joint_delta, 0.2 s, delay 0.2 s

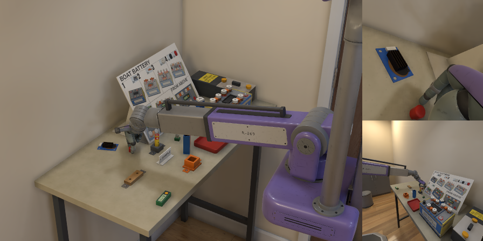R joints 4 79 171 -30 -53 54, 777 -111 17, 0 0 -100, 71 -71 0, 12, tips 15 27 122, 15 69 123, 6 37 87, -9 31 78, -18 32 70. Torso joints 697. Base. Camera -220 1504 1245, 37 -78 -50, -90 -44 0

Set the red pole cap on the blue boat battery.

R500500500500500500492t500505500i501494499m500499499r500500500l500500501 B500500500
